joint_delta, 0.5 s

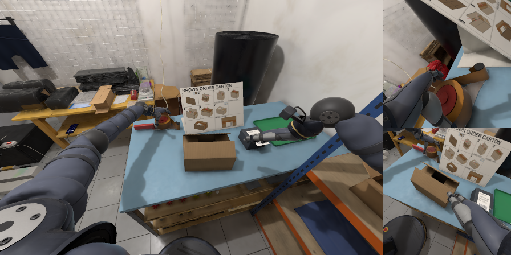R joints 71 48 -60 111 90 -88 39, 448 -136 1012, -49 11 -87, 80 46 -39, 30, tips 56 104 74, 27 144 97, 4 153 102, -18 145 97, -40 122 85. L joints 60 42 -61 43 86 -37 -24, 728 416 824, 14 -3 -99, -97 22 -14, 96, tips 15 29 113, 21 -122 114, 4 -123 115, -13 -123 111, -29 -119 90. Torso joints 681. Base. Head 17 43. Camera 130 25 1398, 70 22 -68, 30 -96 0

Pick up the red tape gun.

R500500500500500500500499t500500501i500499500m500500500r500499501l500500500 L496497502496501504495500t500500501m500500499r500499499l500500500 B500500500 E500500
